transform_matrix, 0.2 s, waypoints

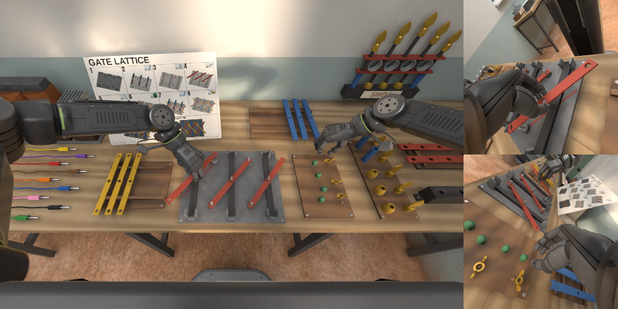R 499 -304 83, 0 0 -100, 18 98 0, 16, tips 13 25 104, 20 54 106, 5 54 105, -8 34 55, -18 33 50. L 424 120 61, 0 0 -100, 60 80 0, 13, tips 13 -26 104, 20 -52 105, 6 -53 105, -9 -35 47, -18 -35 43. Base. Head 0 55. Camera 126 -1 599, 57 0 -82, 0 -100 0
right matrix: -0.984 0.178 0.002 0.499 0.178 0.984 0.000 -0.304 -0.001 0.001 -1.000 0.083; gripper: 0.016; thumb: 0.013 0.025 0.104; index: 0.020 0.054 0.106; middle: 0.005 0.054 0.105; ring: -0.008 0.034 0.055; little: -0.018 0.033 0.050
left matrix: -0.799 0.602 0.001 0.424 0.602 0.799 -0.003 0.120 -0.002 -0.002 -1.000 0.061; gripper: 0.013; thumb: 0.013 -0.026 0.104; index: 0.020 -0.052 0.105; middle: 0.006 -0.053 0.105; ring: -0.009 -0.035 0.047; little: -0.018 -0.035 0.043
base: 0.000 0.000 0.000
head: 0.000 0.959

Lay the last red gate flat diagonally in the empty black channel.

right matrix: -0.984 0.178 0.002 0.499 0.178 0.984 0.000 -0.304 -0.002 0.000 -1.000 0.083; index: 0.020 0.053 0.105; middle: 0.005 0.053 0.105; little: -0.017 0.033 0.049
left matrix: -0.799 0.602 0.001 0.424 0.602 0.799 -0.003 0.121 -0.002 -0.001 -1.000 0.054; gripper: 0.000; thumb: 0.014 -0.039 0.100; index: 0.019 -0.046 0.103; middle: 0.005 -0.047 0.103
